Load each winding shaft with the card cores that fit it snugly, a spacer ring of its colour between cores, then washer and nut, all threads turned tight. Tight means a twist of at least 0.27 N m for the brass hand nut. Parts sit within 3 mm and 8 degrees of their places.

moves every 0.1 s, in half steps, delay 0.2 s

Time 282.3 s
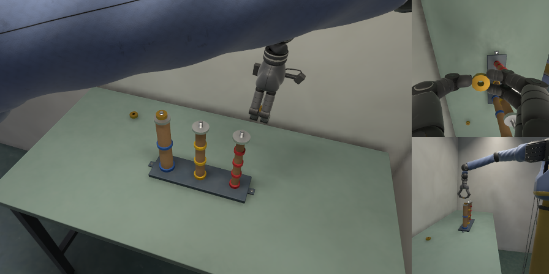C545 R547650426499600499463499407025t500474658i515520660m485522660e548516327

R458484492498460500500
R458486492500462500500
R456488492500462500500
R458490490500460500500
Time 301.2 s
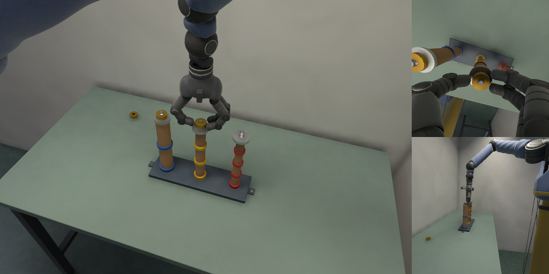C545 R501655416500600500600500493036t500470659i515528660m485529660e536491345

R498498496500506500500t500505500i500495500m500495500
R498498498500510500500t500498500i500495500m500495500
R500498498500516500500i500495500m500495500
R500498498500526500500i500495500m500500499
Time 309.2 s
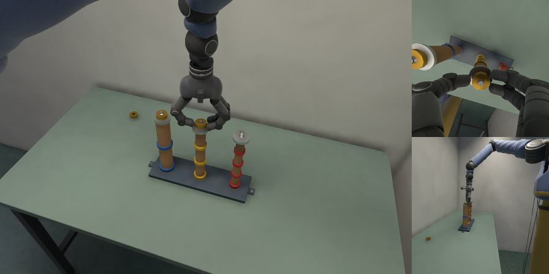C545 R501655416499600499600501498035t500470659i515528660m485528660e536491345

R498498498500510500500t500498500i500495500m500495500
R500498498500516500500i500499500m500495500
R500498498500526500500
R498498498500556500500i500501500m500495500e510520496
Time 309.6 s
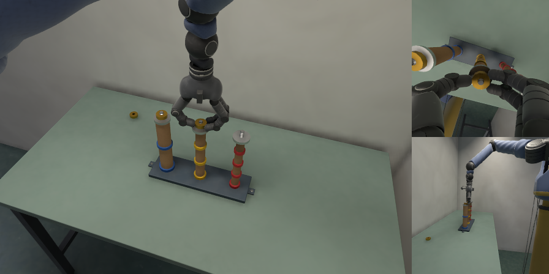C545 R501656415499600499600501492027t500473659i515523660m485522660e536491345

R496498498500584500500t500503499i500498499m500499499
R498498498500600500500t500506498i500496498m500498498e516530489
R498498498500604500500t500509497i500494498m500496498
R498496498500604500500m500495498e514530491
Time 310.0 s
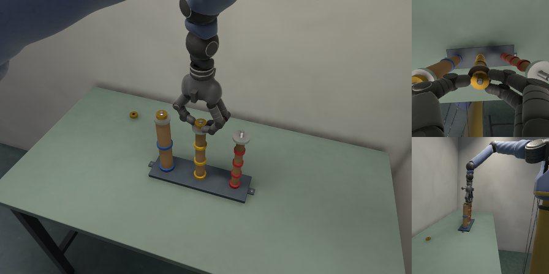C545 R502656415499600499586501449027t500472659i515523660m485520660e538494343

R500496498500604498500t500508497i500494498m500494498
R500496498500604500500e512530493
R500496498500604500500
R500498498500604500500e512530491
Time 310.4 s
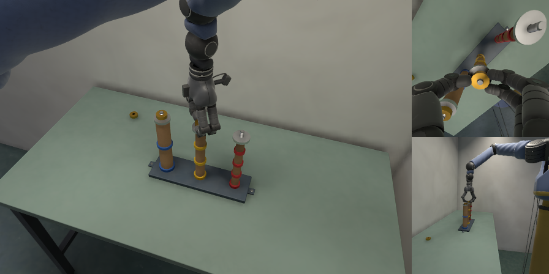C545 R501656416500600500529500404024t500473659i515521660m485519660e540499340

R500498496500604500500
R500496496500604500500e512528489
R500496496500602500500
R500498494498600500500e510528496
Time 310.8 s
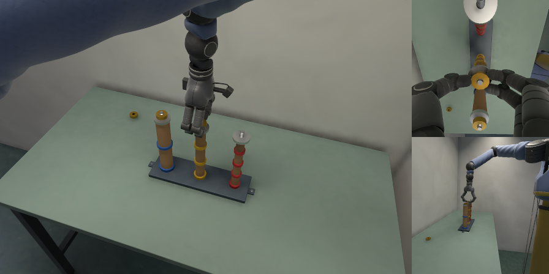C545 R501656416499600500456500410024t500473659i515521660m485519660e543503337

R500496494500600500500
R500496494500600500500e510528492
R500498494500600500500
R500496492500598502500e508528492
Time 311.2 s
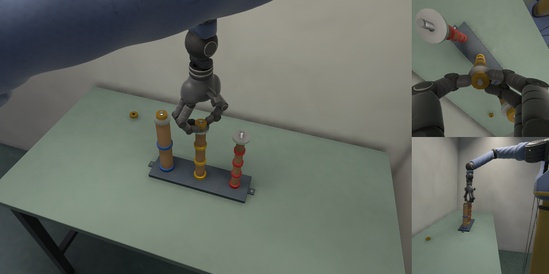C545 R501656416500600500408500461024t500473659i515521660m485519660e545508335

R500496492500598500500e510528490
R498498492500598500500e508528494
R498498492500600500500e506526496
R498496492500600500500e506526496
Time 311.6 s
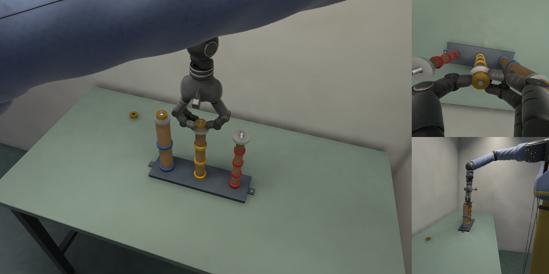C545 R502656416500600500405500531024t500474659i515522660m485519660e546513333

R498496492500600500500e506526496
R496498494500598502500e506526496
R496498494500598500500
R496496494500600500500e504524498
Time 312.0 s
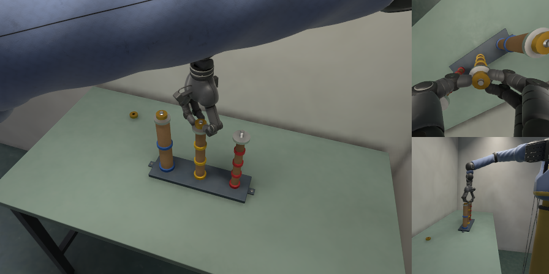C545 R502656416500600500449500586024t500474658i515522660m485520660e548518331

R496496494500600500500
R496496496500598500500e506530496
R496496496500598500500
R496498496500598500500e504524498
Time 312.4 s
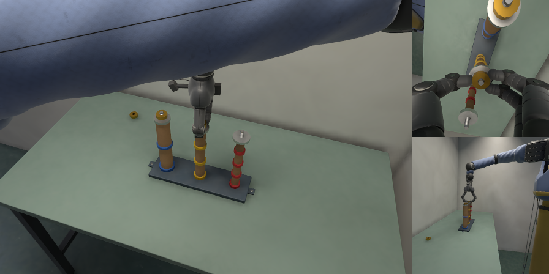C545 R502656416499600500517500598024t500475658i515523660m485520660e549522329

R496498496500574500500
R496496496500538500500
hold
hold
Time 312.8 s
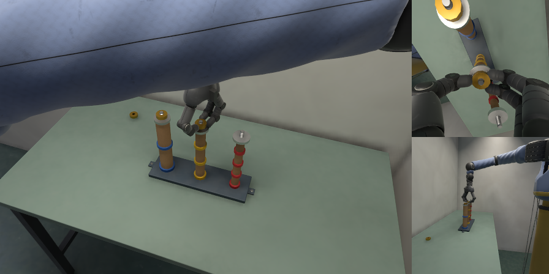C545 R502656416500600500569500572024t500475658i515523660m485520660e550526327

R498496498
R496496500500496500500t500503499i500496499m500497499
R496498502500494500500t500499500i500500501m500501500
R496498502500492500500t500498500i500502500m500502500
R496498500500490500500t500497500i500503500m500503500
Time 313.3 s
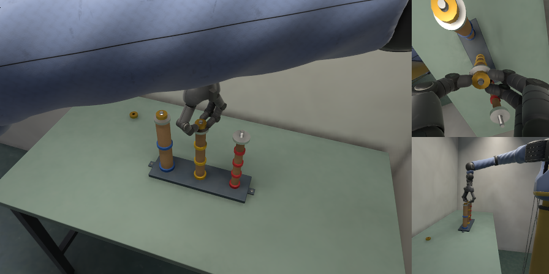C545 R502656416500600500570500571024t500475659i515523660m485520660e550526328

R496498500500482500500t500497500i500504500m500504500e500506506
R498498500500470500500t500496500i500505500m500507500
R498498500500442500500t500499500i500503500
R498498500500416498500e495482516
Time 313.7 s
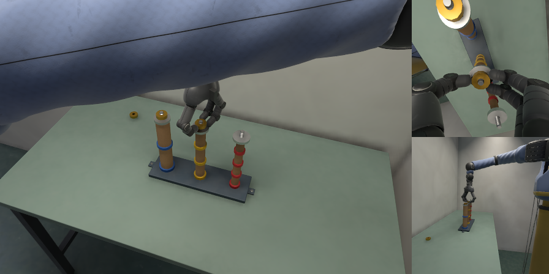C545 R501656416500600500564500577030t500471659i515525661m485523660e550526328

R496496500500402498500i500501500
R498496498500400500500i500501499e495484512
R498498500500400500500i500500499
R498498500500400500500e495484514
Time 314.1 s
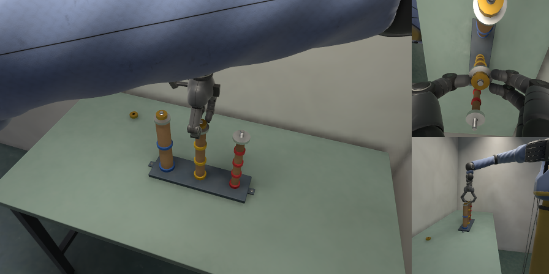C545 R502656416500600500517500599036t500470659i515528661m485528660e549522330

R498496500500398500500
R498496500500400500500e495484512
R498498498500400498500
R496498498500400500500e495486514
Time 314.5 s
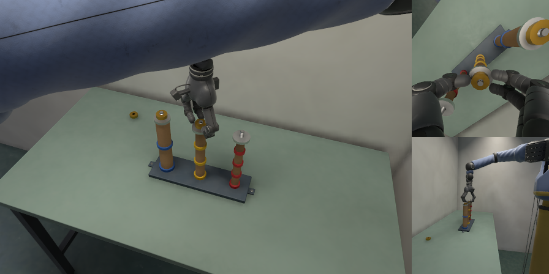C545 R502656416499600500447500585036t500470659i515528660m485528660e548518331

R496496498500400500500
R498496500500400500500e495484512
R498498500500398500500
R498498500500398500500e493484514
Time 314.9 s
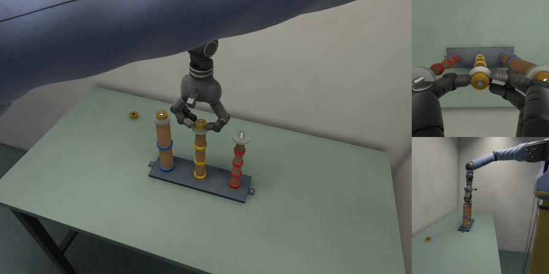C545 R501656416500600500404500529036t500470659i515528660m485528660e546513333

R498496500502400500500
R498496498502400500500e493486512
R498496498500400498500
R498498498500400498500
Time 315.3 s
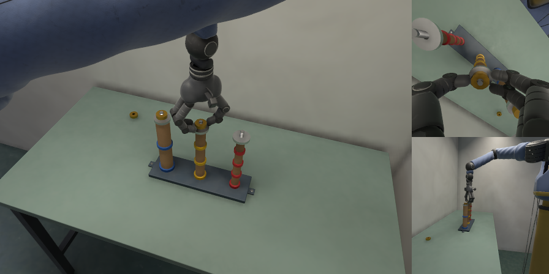C545 R501656416499600500409499458036t500470659i515528660m485528660e545509335

R498498500500400500500e491482518
R498498500500400500500
R498496498500400500500e491486516
R498496498500400500500
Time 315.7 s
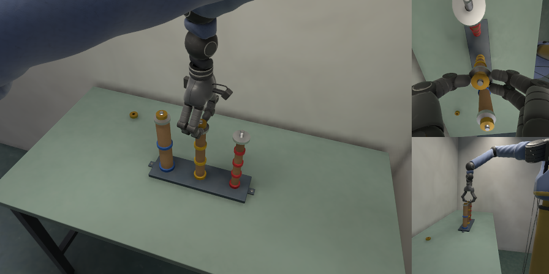C545 R501656416500600500460500409036t500470659i515528660m485528660e543504338

R498496500500400500500e491488516
R498498498500398500500
R496498500502398500500
R498498498502400500500e489484517
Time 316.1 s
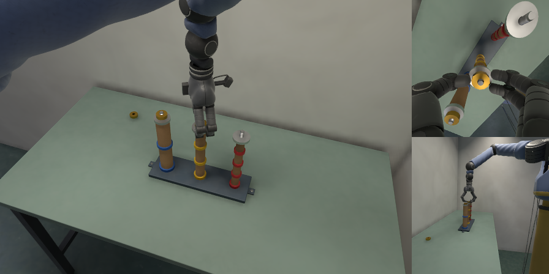C545 R502656416500600499530499405036t500470659i515528660m485528660e541499341

R498496500500426500500
R500496500500464500500
hold
R498498498
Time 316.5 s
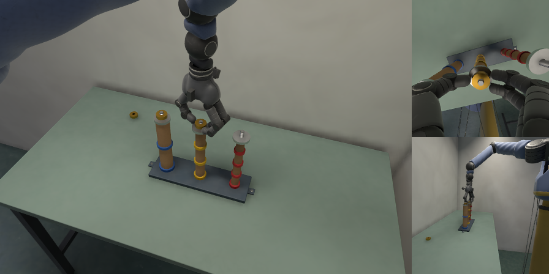C545 R501656416500600500583500444036t500470659i515528660m485528660e538495343

Rt500501500m500499500
R498498498t500505500i500495501m500495500
R500498498500504500500
R500498498500506500500t500504500i500495500m500495500
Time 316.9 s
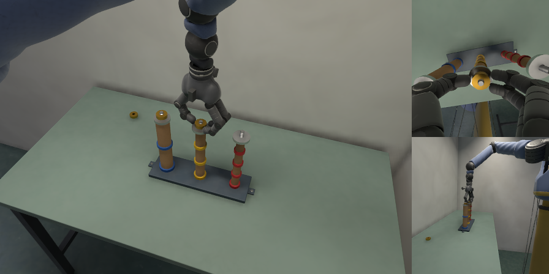C545 R501656416500600500585500447035t500471659i515528660m485528660e538495343

R498498498500508500500t500498500i500495500m500495500
R498498498500512500500i500495500m500495500
R500498498500520500500i500499500m500495500
R498498498500542500500t500503498i500498498m500498498e508518498
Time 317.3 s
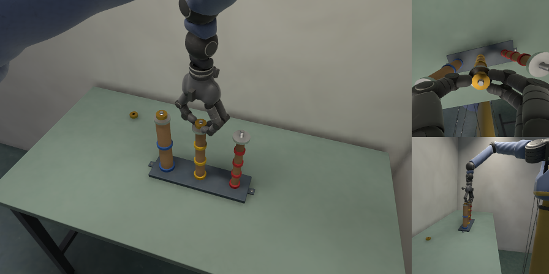C545 R501656416499600500582500443027t500473659i515523660m485522660e538495343

R496498498500572500500t500510496i500494497m500494497
R498498498500592500500t500513495i500492496m500493496e512528493
R498498498500600500500t500512495i500491496m500491496
R498496498500600500500t500513493i500489495m500490495e512530493
